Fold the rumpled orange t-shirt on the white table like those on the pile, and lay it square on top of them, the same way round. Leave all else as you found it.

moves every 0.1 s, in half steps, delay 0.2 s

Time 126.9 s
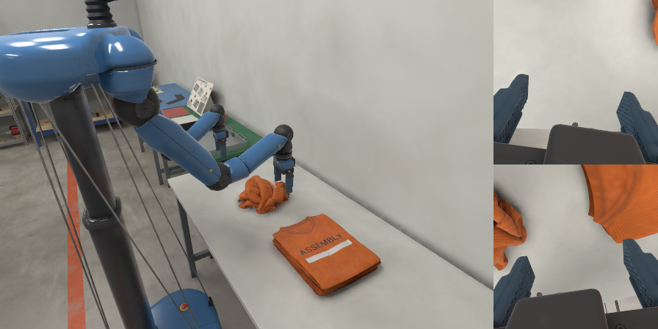C528 R531671521500600500533500406094e469628472 L459676619500600500533500406094e408641561

hold
B500503501
B499510504
B499519507
B498528510
B497537514
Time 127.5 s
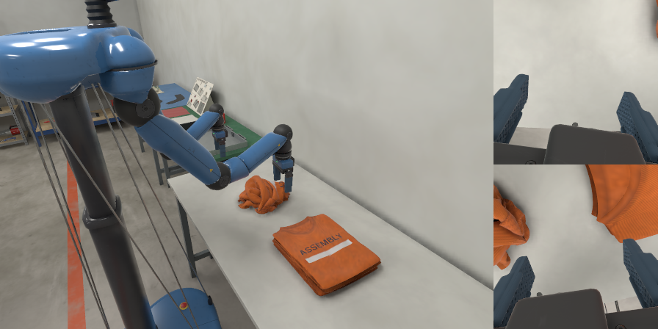C528 R530671523500600501534501406094e468628475 L457676621500600501534501406094e407641563

B497543517
B497547518
B496550518
B496550518
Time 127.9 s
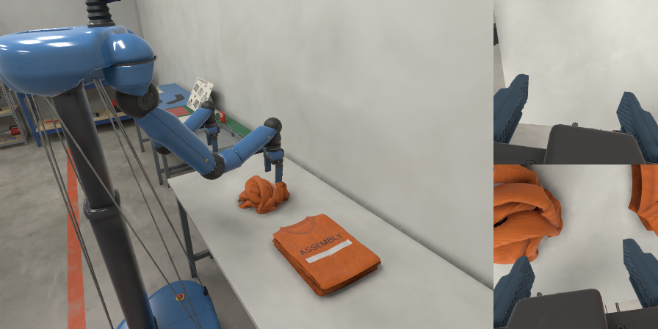C528 R521671546500600500538500407094e462628492 L444676640500600500538500407094e398641578

B496548518
L499498498 B497544517
B497539515
B498532513
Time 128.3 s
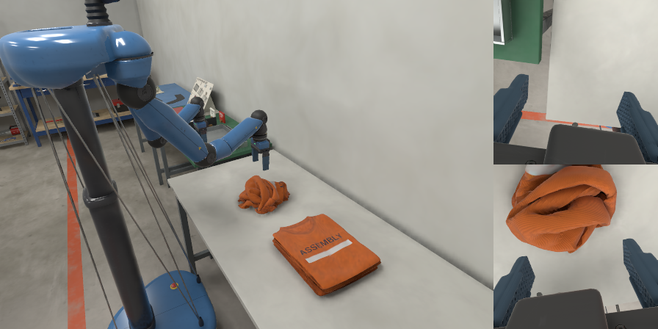C528 R508671573500600500543500410094e453628516 L426676663500600500543500410094e384641598

B498525510
B499515506
hold
hold
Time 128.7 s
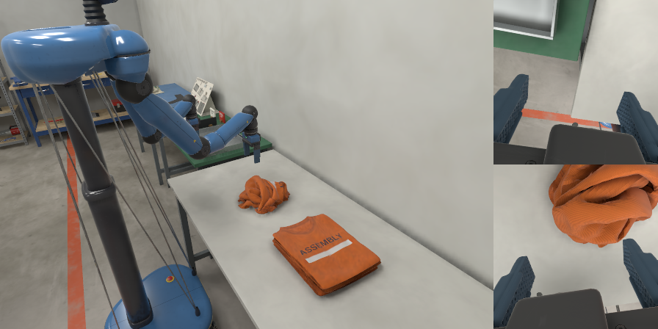C528 R499671590500600500546500411094e445628532 L414677677500600500546500411094e373641611

hold
hold
hold
hold
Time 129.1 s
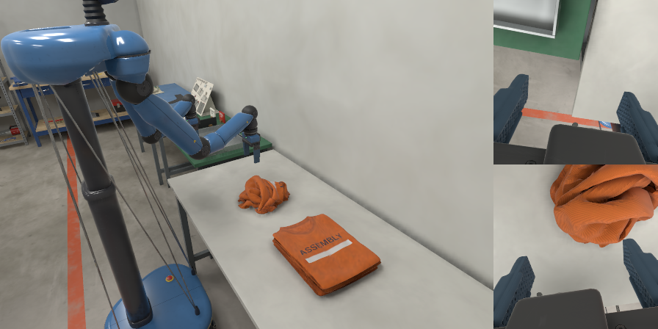C528 R500671589500600500546500411094e445628533 L414676676500600500546500411094e372641612

R484506488500500500497
R470514469
R457526450500500500490
R447536438500500500482
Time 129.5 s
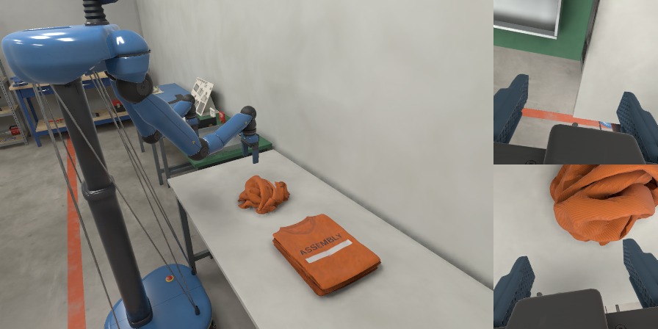C528 R497672588500600500546500411094e444629532 L413677677500600500546500411094e372641612

R443548437
R444554443498500501493
R448564450
R456570456500500500494
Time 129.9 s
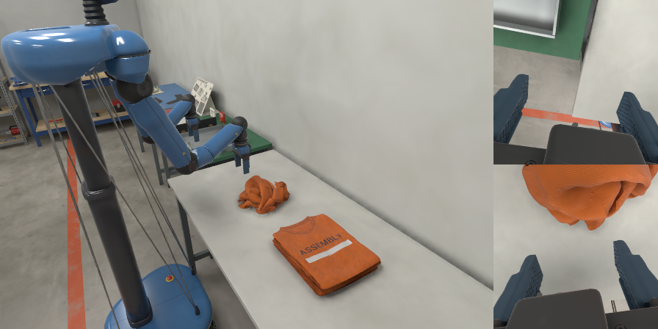C528 R486681575500600500546500411070e433638521 L414676676500600500546500411094e372641612

R461576459
R467578464500500500497
R476566474
R485548484
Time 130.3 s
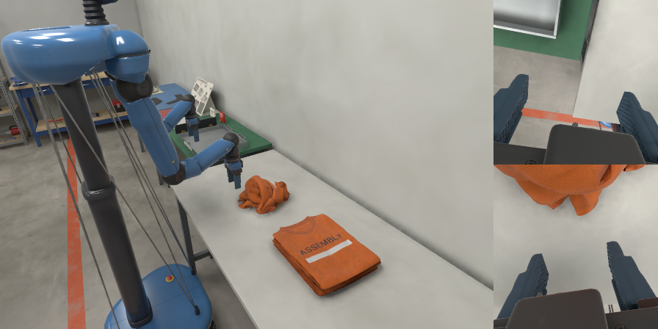C528 R476697566500600500546500411060e422643509 L414676677500600500546500411094e372641612

R492524494
R498508499
R500500500
hold
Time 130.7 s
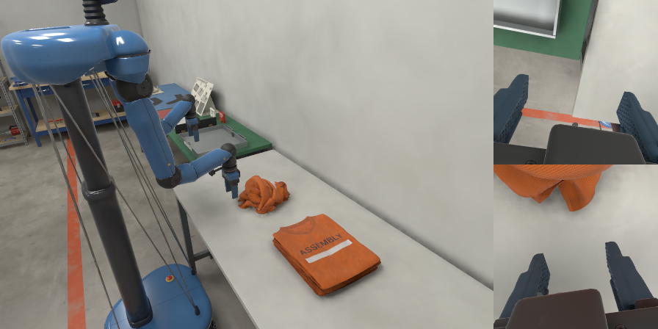C528 R473706563500600500546500411060e418644505 L414676676500600500546500411094e372641612

hold
hold
hold
R500498500
hold
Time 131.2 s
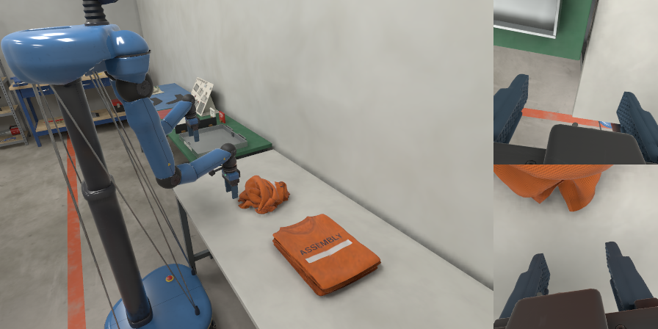C528 R473706563500600500546500411060e418644505 L414676676500600500546500411094e372641612

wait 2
R511506501500496500500
R520514503500488500497
R529524506500482500500
R534534509500476500500
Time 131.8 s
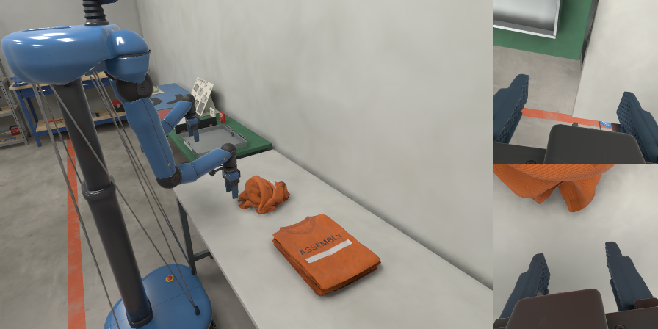C528 R474706563500600500547500412060e418644506 L414676676500600500546500411094e372641612

R532540510500474500500
R527544507500476500500
R520550505502484499500
R515554502
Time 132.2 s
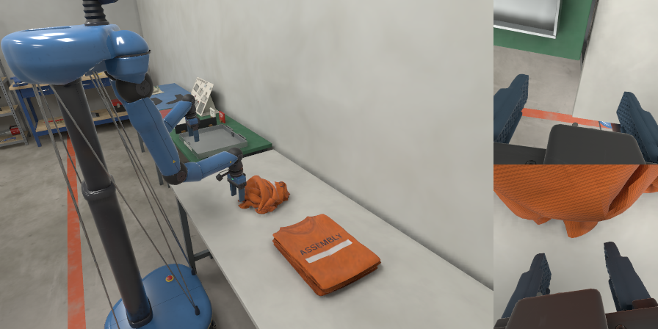C528 R481714565500600499562500421057e424642510 L414676676500600500546500411094e372641612

R508544500
R504532501
R502516501
hold
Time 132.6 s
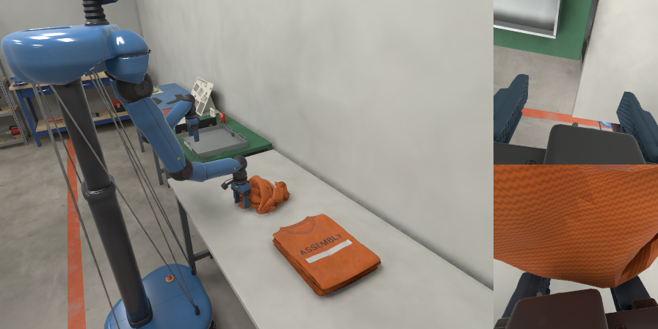C528 R484725565500600500567500426057e428641514 L414676676500600500546500411094e372641612

hold
hold
hold
hold
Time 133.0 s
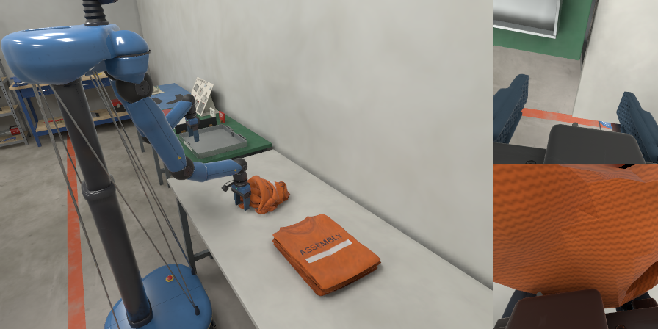C528 R484727566500600500567500426057e429640515 L414676676500600500546500411094e372641612

R498502499
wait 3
R500502500500500500460
R500502500500500500460
R500502500501500502460
hold
hold
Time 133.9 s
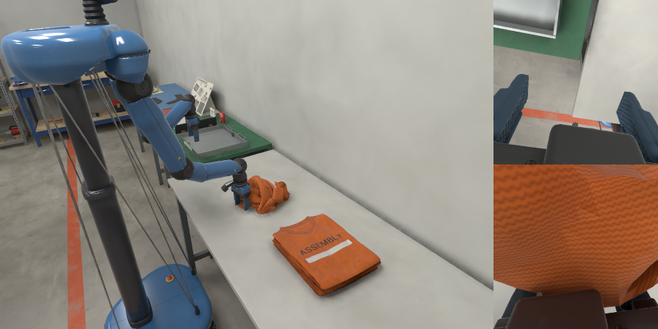C528 R484727565501600500567500426057e429641514 L414676676500600500546500411094e372641612

R498502501500500500490
R498502501500500500490
R499502498500500500491
R499502498501500502491
